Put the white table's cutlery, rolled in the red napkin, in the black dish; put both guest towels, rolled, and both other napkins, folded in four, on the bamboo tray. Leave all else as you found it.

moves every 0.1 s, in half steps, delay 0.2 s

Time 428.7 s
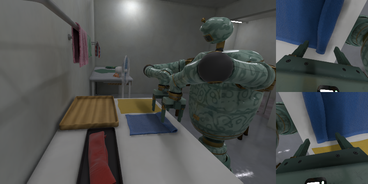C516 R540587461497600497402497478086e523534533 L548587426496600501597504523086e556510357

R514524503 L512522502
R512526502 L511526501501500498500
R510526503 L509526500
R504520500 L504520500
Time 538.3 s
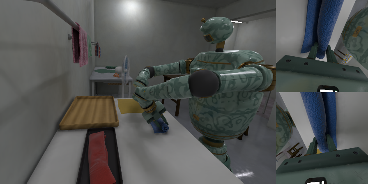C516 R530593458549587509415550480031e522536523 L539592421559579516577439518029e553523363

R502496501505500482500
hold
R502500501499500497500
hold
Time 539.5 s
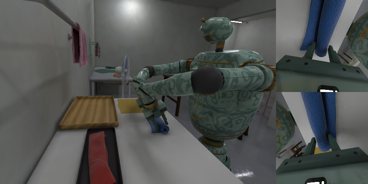C516 R527592458543590508412544480042e521535523 L535591420542590511588456520043e554518360

R486492497494500531500 L486492497493500530500
R486492497494500528500 L486494497495500527500
R486494497494500524500 L486494497495500522500
R486496497495500518500 L486496497495500518500
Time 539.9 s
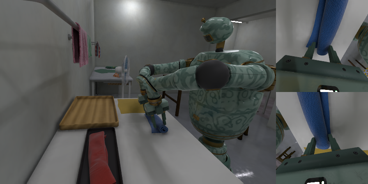C516 R524590457522598504405522478042e522533527 L532590420521598507595478522043e556514357

R486496497498500512500 L484496496497500514500
R486498497499500511500 L484496496498500512500
R488498498499500511500 L484498496499500511500
R490498497497500510500 L488498498498500508500
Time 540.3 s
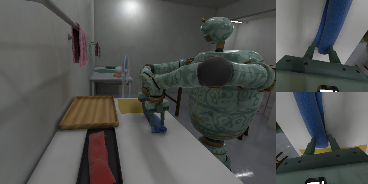C516 R521590456511599501403511478042e522532528 L528589419509599504597490523043e557512356

R492498498 L492498498499500506500
R496500500499500502500
L500500500499500502500
L500500500
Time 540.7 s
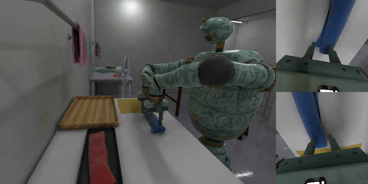C516 R519590456506600499403506478042e522533528 L526589418505600503597495523043e557512356

hold
hold
L498500499
R500498500
R496498498501500503500 L496498500
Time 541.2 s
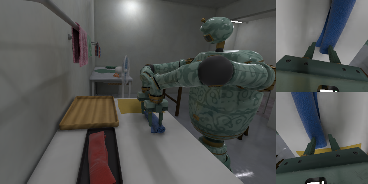C516 R519590456506600499403506478042e522533528 L526589418504600503597495523043e557512356

R494498499 L492498498
R496500500 L490500497499500502500
R496500498 L491500500
R496500498499500502500 L491498500
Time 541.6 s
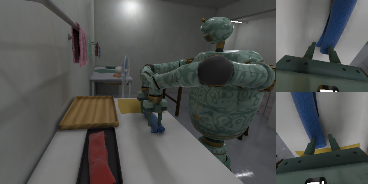C516 R518589455505600500403505478042e522532528 L524589418504600503597495523043e556512356

R496498500 L492498498
L492500498
R498498499 L494500499501500503500
R498500499
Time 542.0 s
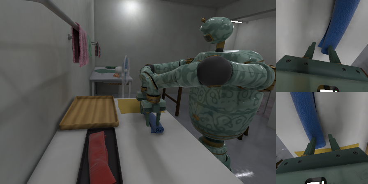C516 R517589455504600499403504478042e522532528 L522589417504600502597496523043e556512357

hold
hold
hold
hold
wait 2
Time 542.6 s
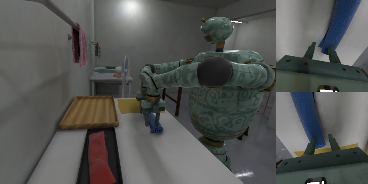C516 R516590455504600499403504478042e522533528 L522589417503600503597497523043e556513357

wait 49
R502496501 L503502499
R502494501 L503506499
L500506500
hold
hold
hold
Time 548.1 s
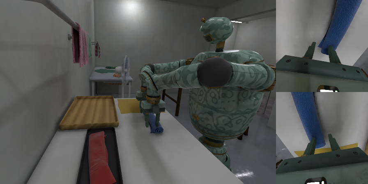C516 R516589455504600499403504478042e522532528 L522590417503600503597497523043e556513357

R503490499499500502500
R503484499500500504500
R502480501499500506500e501496503
R502482501
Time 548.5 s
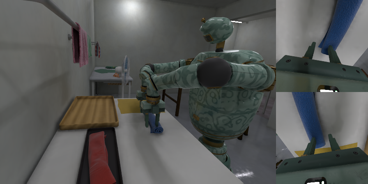C516 R517587455503600499402502478042e522531528 L522590417503600503597497523043e556513357

R502488501499500502500
hold
hold
hold
